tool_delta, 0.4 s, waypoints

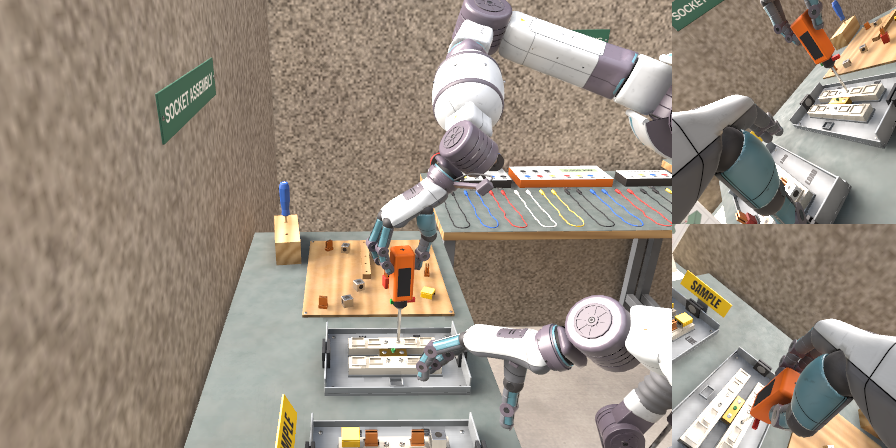R 123 519 966, -3 100 1, -99 -3 -13, 36, tips 21 30 153, 34 86 154, 9 86 154. L 204 621 708, -31 95 6, 80 30 -52, 119, tips 21 14 152, 30 -130 154, 6 -130 154. Base. Camera 1592, -1 41 91, 100 1 0

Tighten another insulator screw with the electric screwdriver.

R500499506501500500485t503526493i499488497m499487496 L500500501i500500500m500500500 B500500500
